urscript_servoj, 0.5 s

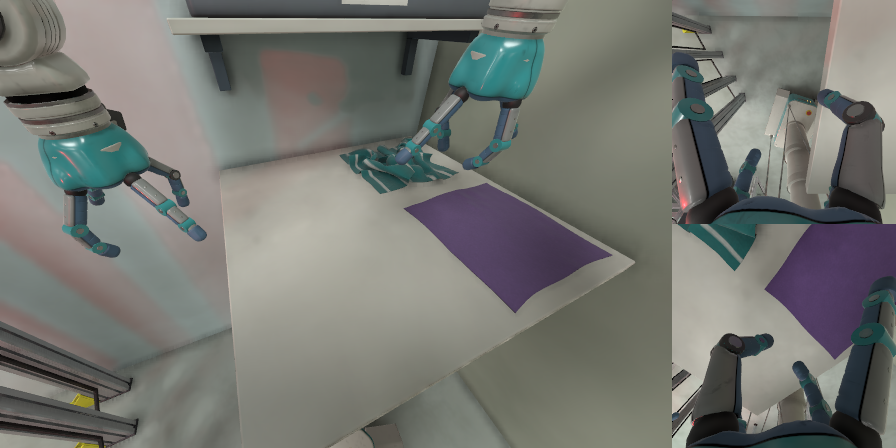R joints 99 56 -108 112 -87 57 55, 438 -207 162, 9 2 -100, -95 -29 -9, 34, tips 0 -24 123, 96 0 109, 0 23 123, -94 0 111. L joints 72 56 -85 110 -101 72 43, 414 223 92, 1 0 -100, 89 -46 1, 90, tips 0 54 123, 96 0 108, 0 -50 123, -96 0 108. Torso joints 497. Base. Head -6 42. Camera 159 -9 297, 74 -8 -67, -10 -99 0
servoj([1.7361, 0.9850, -1.8900, 1.9480, -1.5192, 0.9921, 0.9542]) # right
rq_move(186) # right
set_thumb([0.000, -0.024, 0.123]) # right
set_index([0.096, 0.000, 0.109]) # right
set_middle([0.000, 0.023, 0.123]) # right
set_ring([-0.094, 0.000, 0.111]) # right
servoj([1.2530, 0.9818, -1.4887, 1.9199, -1.7643, 1.2535, 0.7452]) # left
rq_move(73) # left
set_thumb([0.000, 0.054, 0.123]) # left
set_index([0.096, 0.000, 0.108]) # left
set_middle([0.000, -0.050, 0.123]) # left
set_ring([-0.096, 0.000, 0.108]) # left
set_torso([0.497])
set_base([0.000, 0.000, 0.0000])
set_head([-0.1041, 0.7341])

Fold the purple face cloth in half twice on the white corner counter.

servoj([1.5244, 0.9439, -2.0014, 1.8800, -1.6819, 0.8587, 0.9361]) # right
rq_move(178) # right
set_thumb([0.000, -0.025, 0.123]) # right
set_middle([0.000, 0.025, 0.124]) # right
set_ring([-0.096, 0.000, 0.108]) # right
servoj([1.2524, 0.9807, -1.4894, 1.9187, -1.7651, 1.2530, 0.7451]) # left
rq_move(142) # left
set_thumb([0.000, 0.040, 0.123]) # left
set_index([0.096, 0.000, 0.109]) # left
set_middle([0.000, -0.027, 0.123]) # left
set_ring([-0.096, 0.000, 0.109]) # left
set_base([0.000, 0.000, 0.0001])
